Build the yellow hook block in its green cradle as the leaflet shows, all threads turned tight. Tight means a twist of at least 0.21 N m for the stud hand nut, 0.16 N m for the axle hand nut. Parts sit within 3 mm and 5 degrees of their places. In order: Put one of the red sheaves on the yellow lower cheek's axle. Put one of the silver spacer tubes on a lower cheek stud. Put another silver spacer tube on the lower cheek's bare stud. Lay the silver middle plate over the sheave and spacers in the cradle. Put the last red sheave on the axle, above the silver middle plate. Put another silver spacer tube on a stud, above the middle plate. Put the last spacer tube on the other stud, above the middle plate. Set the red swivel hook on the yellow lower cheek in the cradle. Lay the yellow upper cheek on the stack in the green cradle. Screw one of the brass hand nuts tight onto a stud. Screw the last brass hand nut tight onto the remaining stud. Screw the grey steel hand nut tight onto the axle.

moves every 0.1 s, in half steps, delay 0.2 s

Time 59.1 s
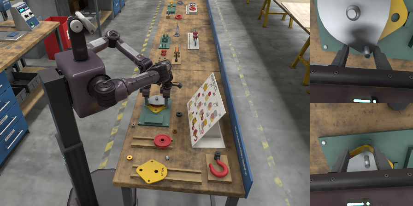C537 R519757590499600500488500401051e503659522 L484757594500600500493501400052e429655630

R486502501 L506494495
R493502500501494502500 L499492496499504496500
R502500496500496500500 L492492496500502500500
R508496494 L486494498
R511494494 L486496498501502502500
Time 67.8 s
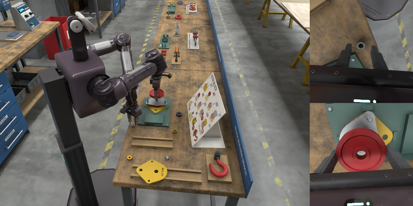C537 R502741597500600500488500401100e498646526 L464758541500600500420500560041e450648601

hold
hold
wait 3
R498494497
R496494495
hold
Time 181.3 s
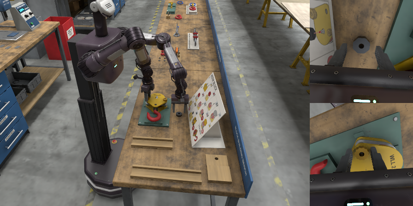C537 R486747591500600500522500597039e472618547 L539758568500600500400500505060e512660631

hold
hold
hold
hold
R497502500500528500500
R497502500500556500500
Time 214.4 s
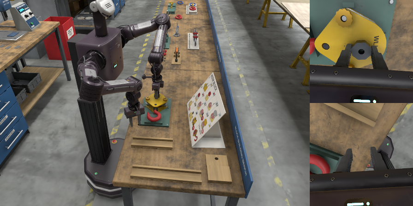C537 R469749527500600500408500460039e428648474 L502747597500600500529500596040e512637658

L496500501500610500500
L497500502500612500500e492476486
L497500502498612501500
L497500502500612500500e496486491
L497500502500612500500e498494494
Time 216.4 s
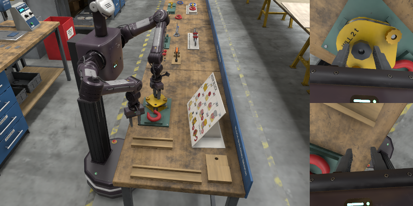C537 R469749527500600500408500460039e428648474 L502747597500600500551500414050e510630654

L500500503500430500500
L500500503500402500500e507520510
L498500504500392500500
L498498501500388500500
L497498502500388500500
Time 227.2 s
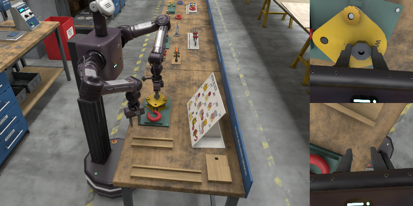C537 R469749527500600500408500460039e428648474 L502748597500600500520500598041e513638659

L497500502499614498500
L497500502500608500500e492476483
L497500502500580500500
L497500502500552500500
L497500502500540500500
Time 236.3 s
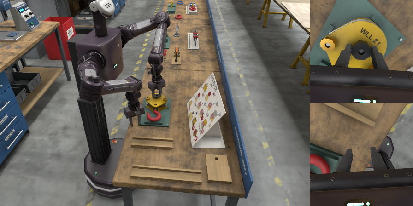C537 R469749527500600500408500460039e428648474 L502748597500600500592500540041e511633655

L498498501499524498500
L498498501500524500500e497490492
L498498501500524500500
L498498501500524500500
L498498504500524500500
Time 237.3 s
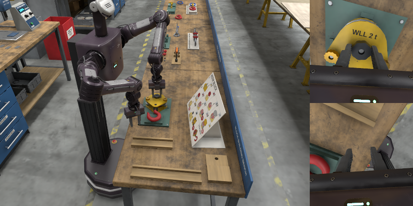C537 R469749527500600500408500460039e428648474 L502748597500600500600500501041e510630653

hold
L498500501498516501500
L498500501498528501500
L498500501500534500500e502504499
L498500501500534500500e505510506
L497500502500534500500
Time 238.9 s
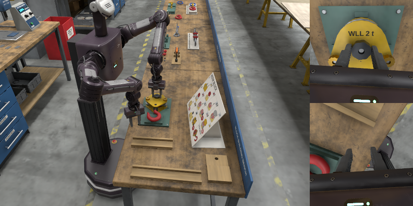C537 R469749526500600500408500460039e428648474 L502748597500600500597500476042e510630653

hold
hold
L498498501499512498500
L498498501499522498500e502506503
L500498503500526500500e507512512
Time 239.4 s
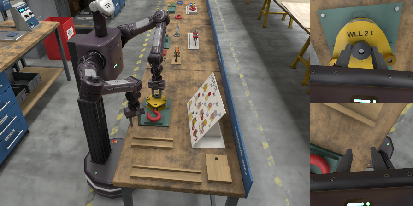C537 R469749526500600500408500460039e428648474 L502748597500600500594500467042e510629653

L500500503500526500500
L500500503500524500500
L500500503500524500500
L498500501500524500500
L498500501500524500500
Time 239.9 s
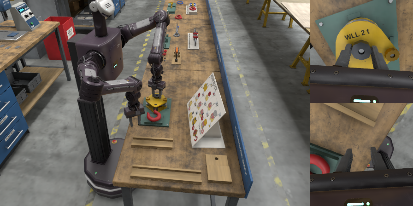C537 R469749527500600500408500460039e428648474 L502748597500600500586500449041e510630653

L500498503500524500500
L500498503500524500500
L500498503498526501500
L500500503500500500500
hold
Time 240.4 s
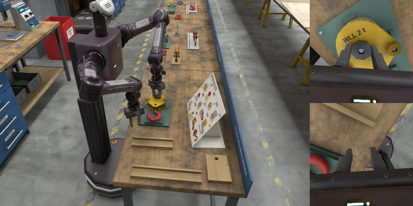C537 R469749527500600500408500460039e428648474 L502748597500600500573500432042e510629653

hold
hold
hold
L498500501500500500510
hold
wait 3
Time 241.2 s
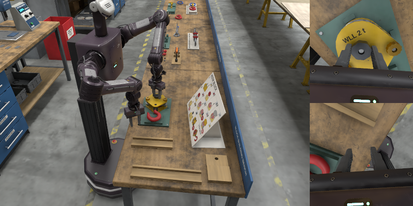C537 R469749527500600500408500460039e428648474 L502748597500600500576500435048e510629653

hold
hold
hold
L498488504
L498476504500500500529
L501460512
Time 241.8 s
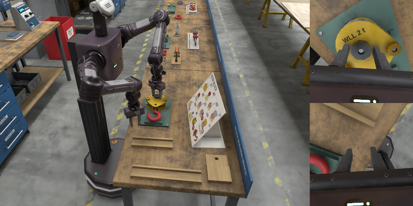C537 R469749526500600500408500460039e428648474 L502747597500600501576500435051e509629653

L506446525
L512438546e481474572
L517438562e481488594
L518446567e478496591
L516454561e480506580
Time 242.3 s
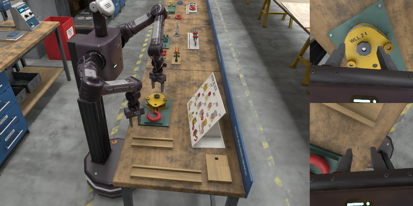C537 R469749526500600500408500460039e428648474 L505733606500600500576500435080e505623669

L513464548e481508562
L509472536e482500543
L506480525
L504488515
L500494507
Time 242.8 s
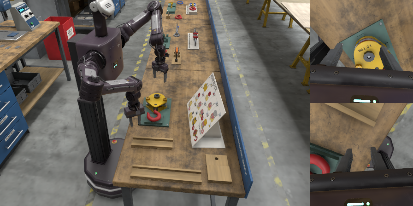C537 R469749527500600500408500461039e428648474 L508724618500600500576500435080e499623685

hold
hold
hold
hold
hold
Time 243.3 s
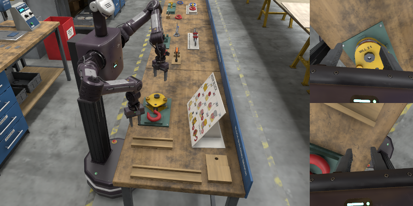C537 R469749527500600500408500460039e428648474 L508723619500600501576501435080e498623685

hold
hold
hold
hold
hold
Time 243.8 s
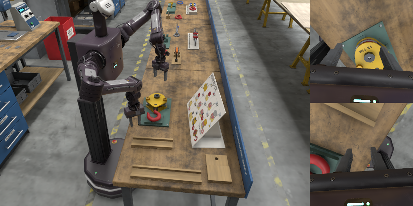C537 R469749527500600500408500460039e428648474 L508723619500600501576500435080e498623685

done
